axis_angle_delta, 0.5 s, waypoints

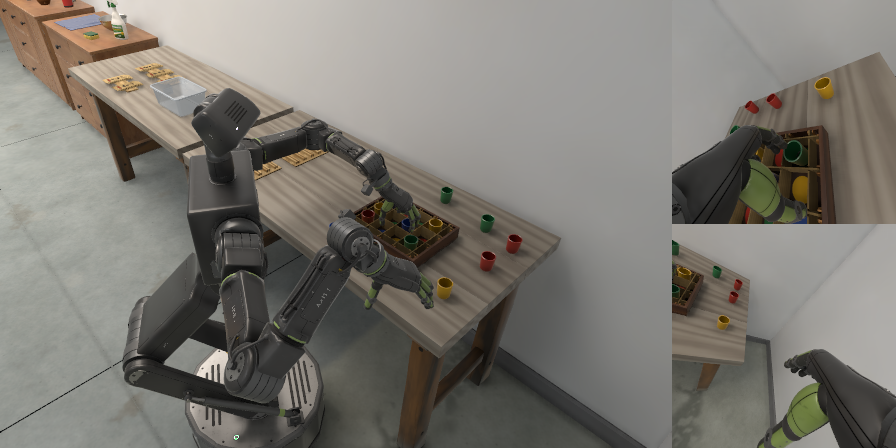R 349 -431 292, 0 0 -100, 100 0 0, 96, tips 15 -12 123, 21 106 124, 4 106 125, -13 107 122, -28 104 102. L 520 31 108, -1 1 -100, -88 48 1, 78, tips 15 -1 124, 24 -93 126, 6 -94 125, -10 -40 66, -21 -39 58. Base. Camera 88 -1054 1012, 17 77 -62, 98 -22 0

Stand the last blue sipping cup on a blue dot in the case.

right position: 0.0 -0.1 0.0
left position: -10.3 6.1 0.4; rotation: 0.00 0.00 -1.00 34.1; gripper: 7.7; thumb: 0.0 0.1 -0.1; index: 0.0 0.0 0.0; middle: 0.0 0.0 0.0; ring: 0.0 0.0 0.0; little: 0.1 0.0 0.1
base: 0.0 0.0 0.0
